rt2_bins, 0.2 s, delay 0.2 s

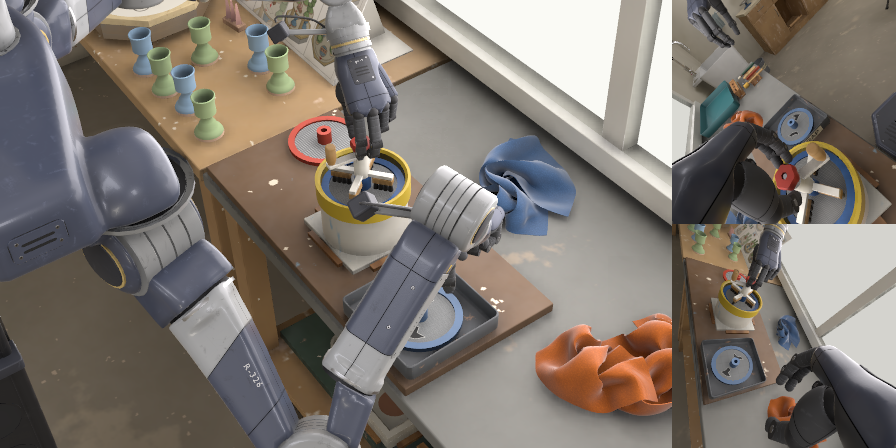R 423 -291 300, 0 0 -100, 71 70 0, 39, tips 15 20 124, 24 74 125, 7 74 125, -10 40 66, -21 39 60. L 523 70 205, -1 1 -100, 21 98 0, 34, tips 15 -22 124, 24 -71 125, 7 -72 125, -10 -41 61, -21 -40 56. Base. Camera -133 -1003 1253, 35 63 -70, 84 -54 -6

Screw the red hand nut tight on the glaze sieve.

0 128 128 128 128 128 128 150 128 128 128 128 128 128 128 128 128 128 128 128 128 128 128 128 128 128 128 129 179 163 128 128 128 128 127 128 128 128 128 128 127 128 128 128 128 128 128 128
